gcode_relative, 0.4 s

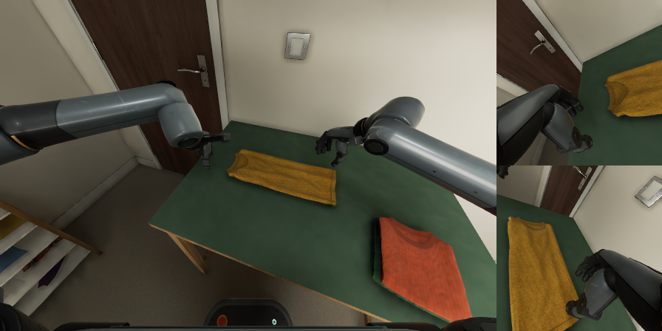R 544 -269 145, -1 0 -100, 94 35 -1, 49, tips 17 14 123, 27 80 124, 6 79 124, -16 80 121. L 537 137 141, 1 0 -100, -99 -16 -1, 49, tips 17 -14 124, 26 -79 125, 6 -80 124, -16 -80 121. Base. Head 0 46. Camera 131 0 525, 70 0 -72, 0 -100 0

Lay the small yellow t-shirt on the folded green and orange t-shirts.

T1 G91 G1 X21.1 Y6.3 Z-1.2 A0.8 B0.1 C6.6 S49.9
T2 G91 G1 X-6.9 Y-28.3 Z-1.7 A-1.1 B-0.4 C5.3 S48.9
